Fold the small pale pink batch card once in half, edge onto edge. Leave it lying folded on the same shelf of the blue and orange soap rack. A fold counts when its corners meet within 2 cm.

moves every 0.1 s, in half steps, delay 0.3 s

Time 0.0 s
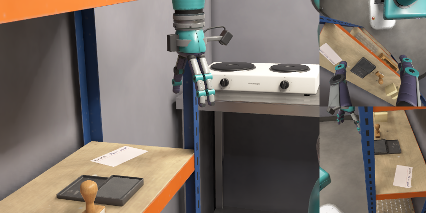C514 R510556502500600500542500409106t500437622i510562623m490562623e573510488

hold
R500518500500506500500
R500546500500518500500
R500582500501530502500
R499612502501542502500
R490620514501548502500
R472614533499550502500
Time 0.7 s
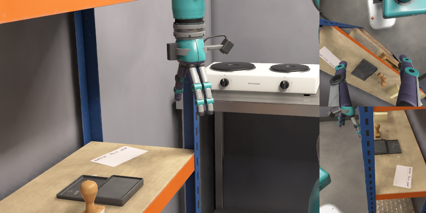C514 R510565502500600500532500405106t500437622i510562623m490562623e574510488

R451586561499550504500
R432550584501550504500
R421522600501550504500
R416510605501548504500
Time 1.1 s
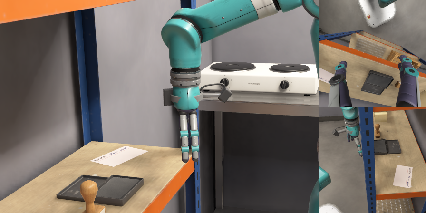C514 R505588508499600500497500400106t500437622i510562623m490562623e566511491

R414504608501550504500
R414502608501550504500
R415504607501544504500
R415504607501536504500
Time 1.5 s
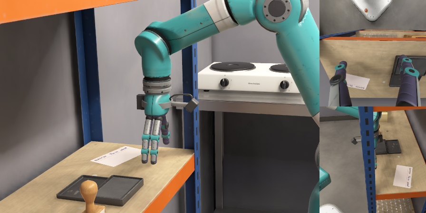C514 R488591529497600501463500407106t500437622i510562623m490562623e548519501

R431502588503524503500
R454502559503512503500
R475498530
hold
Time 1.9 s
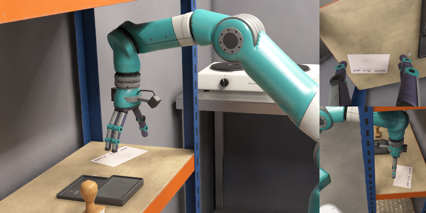C514 R472593549496600502440499420106t500437622i510562623m490562623e531537515

R497498503500500500500
hold
hold
hold
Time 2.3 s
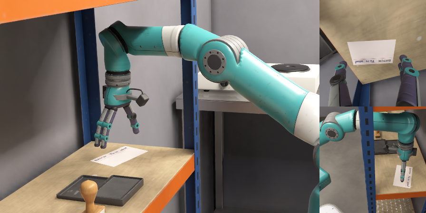C514 R469592553495600502439499421106t500437622i510562623m490562623e528543518

Rt500494497i500507497m500507497
hold
Ri500506497m500506497
hold
hold
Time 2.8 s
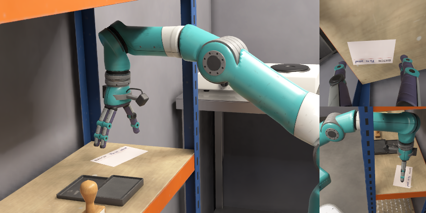C514 R469592553495600502439499421106t500433620i510567621m490567621e528543518

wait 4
R499524502497500495500
R497546503494498492500
R497552503496498493500
R499540502
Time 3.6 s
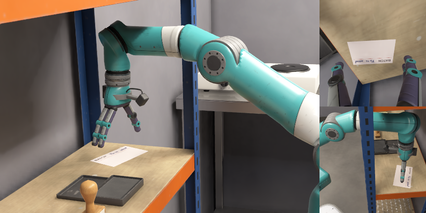C514 R469594553496600502439499421106t500430619i510570620m490570620e527544519

R502526499
R500518500
hold
hold
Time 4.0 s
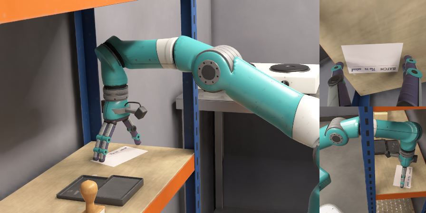C514 R469602553500600500440500420106t500430619i510570620m490570620e525548520

R500502500
hold
Rt500508503i500489504m500489504
Rt500518503i500481503m500481503
R500504500i500482503m500482503
